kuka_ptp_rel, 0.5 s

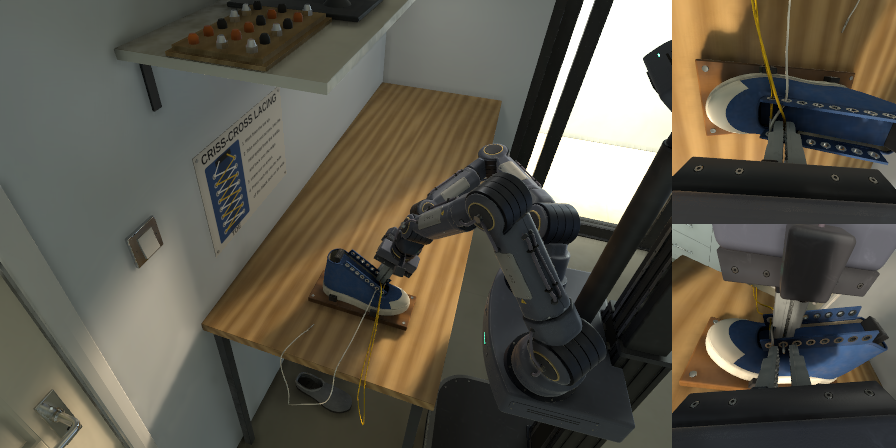R joints 63 75 65 114 -49 19 -93, 474 -79 106, 34 84 -42, 83 -6 56, 13. L joints -40 49 -7 102 -46 30 159, 474 -44 113, 36 -3 -93, 93 -7 36, 3. Torso joints 535. Base. Camera 363 818 1047, 21 -73 -65, -96 -28 0

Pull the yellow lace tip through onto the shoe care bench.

R: PTP_REL {A1 0.06, A2 -0.13, A3 -0.07, A4 0.19, A5 -0.11, A6 -0.16, A7 -0.03}
R: GRIP(5.7)
L: GRIP(3.2)
